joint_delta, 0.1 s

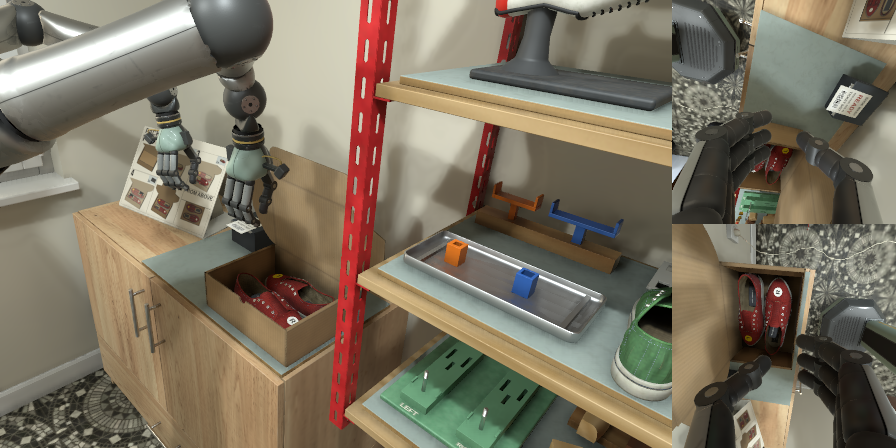R joints 125 44 -125 112 -68 14 -31, 525 -244 334, 10 2 -99, -99 -11 -11, 28, tips 0 -24 144, 23 22 147, 0 22 146, -23 22 146. L joints 104 29 -109 92 -65 11 -15, 592 110 278, 9 -18 -98, 98 19 5, 27, tips 0 23 145, 23 -22 146, 0 -22 146, -23 -22 146. Torso joints 860. Base. Camera -59 -926 755, 70 56 -44, 65 -76 6

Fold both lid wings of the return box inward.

R511526480427478520453501t500500500i500499499m500500500r500500500 L497471507431521531443499t500500500i500501500m500501500r500501500 B500500500
